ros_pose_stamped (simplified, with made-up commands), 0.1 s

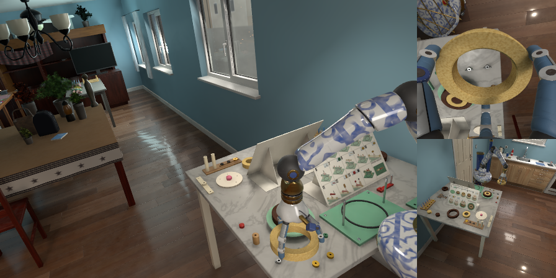R 447 255 209, 0 1 -100, 94 35 1, 138, tips 0 -81 146, 66 36 148, -65 36 148. Base. Camera 230 884 876, 55 -73 -41, -83 -54 -16
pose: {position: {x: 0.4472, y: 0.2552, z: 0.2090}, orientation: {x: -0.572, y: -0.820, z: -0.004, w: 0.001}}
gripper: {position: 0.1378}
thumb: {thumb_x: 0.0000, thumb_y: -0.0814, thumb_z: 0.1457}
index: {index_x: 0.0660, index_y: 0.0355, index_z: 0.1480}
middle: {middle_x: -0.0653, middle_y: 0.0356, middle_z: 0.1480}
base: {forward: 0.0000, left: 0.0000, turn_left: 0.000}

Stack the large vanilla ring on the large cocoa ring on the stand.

pose: {position: {x: 0.4475, y: 0.2552, z: 0.2093}, orientation: {x: -0.572, y: -0.820, z: -0.004, w: 0.001}}
gripper: {position: 0.1226}
thumb: {thumb_x: 0.0010, thumb_y: -0.0753, thumb_z: 0.1476}
index: {index_x: 0.0580, index_y: 0.0291, index_z: 0.1503}
middle: {middle_x: -0.0609, middle_y: 0.0332, middle_z: 0.1495}
base: {forward: 0.0041, left: -0.0351, turn_left: 0.068}
